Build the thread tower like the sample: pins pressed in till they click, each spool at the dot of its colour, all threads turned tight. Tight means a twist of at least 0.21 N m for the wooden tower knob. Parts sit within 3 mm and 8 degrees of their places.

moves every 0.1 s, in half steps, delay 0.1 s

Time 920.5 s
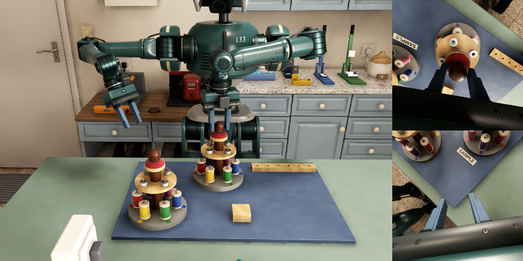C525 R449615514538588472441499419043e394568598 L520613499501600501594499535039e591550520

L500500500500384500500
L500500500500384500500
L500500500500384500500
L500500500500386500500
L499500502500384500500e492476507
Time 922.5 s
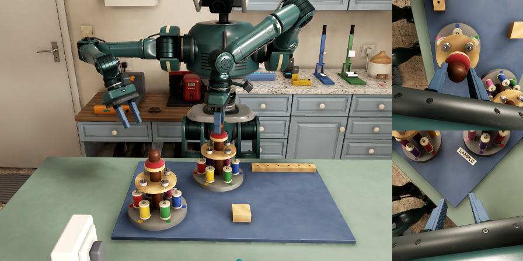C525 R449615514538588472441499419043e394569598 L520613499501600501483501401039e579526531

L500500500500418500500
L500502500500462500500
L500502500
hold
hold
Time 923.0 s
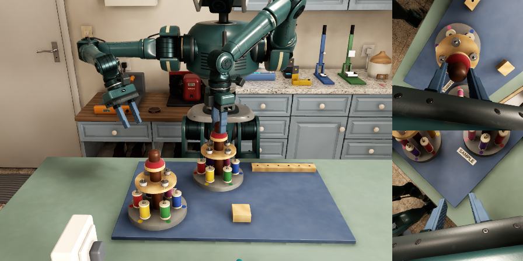C525 R449615514538588472441499419043e394568598 L520613499501600501541500409039e574522535

L500500500500500500461
hold
hold
hold
L500500500500502500500
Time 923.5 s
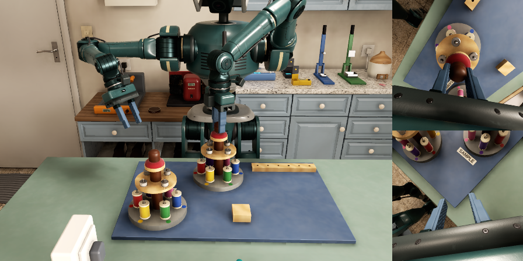C525 R449615514538588472441499419043e394568598 L520613499501600501540500409030e574522535

L500500500500534500500
L501500498500578500500
L501500498500606500500
L501500498500614500500
L501500498499616502500
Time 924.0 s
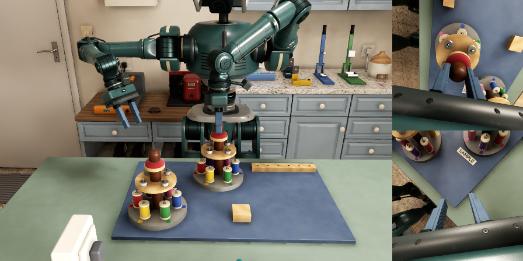C525 R449615514538588472441499419043e394568598 L520613499501600501484501401030e577525532

L501500498499616502500
L502500496500616500500
L502500496500614500500
L502498496500616500500
L500498496500616500500e514522489
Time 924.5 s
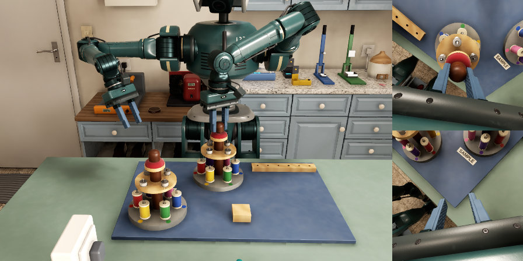C525 R449615514538588472441499419043e394568598 L520614499501600501407501464030e584532527

L500498496500616500500
L500498496500616500500
L500498496502616501500
L500498496502614501500
L500498496499614502500e508518493
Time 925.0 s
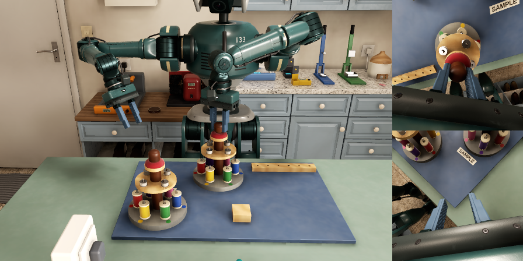C525 R449615514538588472441499419043e394569598 L520614499502600501422501563030e587539524

L499498497499616502500
L497498496501616503500
L499498497501618503500
L499498497501614503500
L499498497502616501500
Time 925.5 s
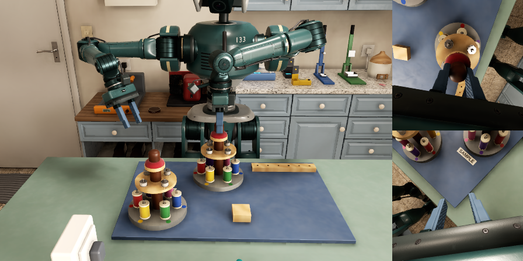C525 R449615514538588472441499419043e394569598 L520614499501600500516499599030e589544522

L498498499502616501500e502514496
L498498499502614501500
L498498499500616500500
L500498500500616500500
L500498500500582500500
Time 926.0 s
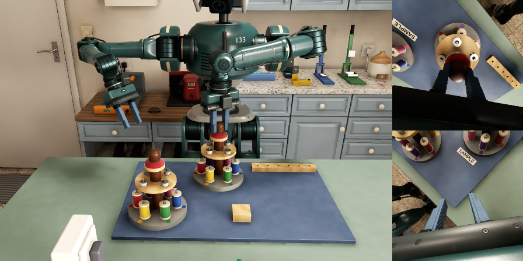C525 R449615514538588472441499419043e394569598 L520614499501600500593499536030e591549521

L500498500500538500500
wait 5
L502496501
hold
hold
L500496500500500500510
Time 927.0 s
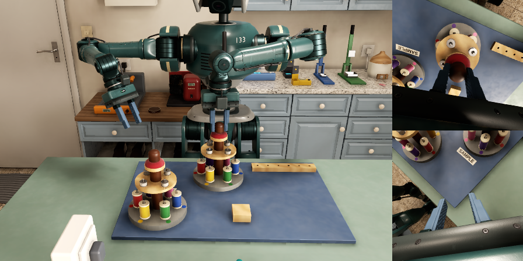C525 R449615514538588472441500419043e394569598 L520614499501600500600499510030e591551520

hold
hold
L502500501
L500500500500486500500
L500500500500444500500e496486503
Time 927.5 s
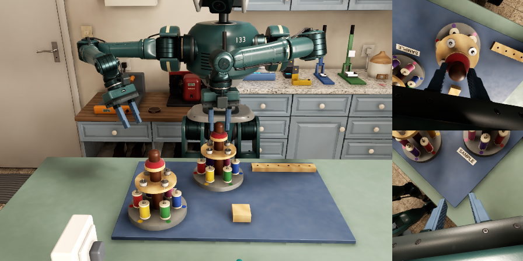C525 R449615514538588472441499419043e394569598 L520613499501600500599499511040e591551520

L500500500500406500500
L500500500500388500500
L500502500500386500500
L500500500500384500500
L500500500500384500500e495478506
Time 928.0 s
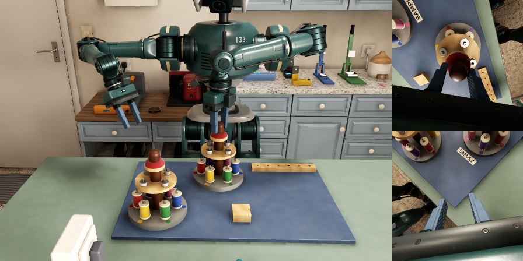C525 R449615514538588472441499419043e394568598 L520613499501600500556499583040e590547521

L500500500500384500500
L500500500500384500500
L500500500500384500500
L500498500500386500500e491474509
L499500502500386500500
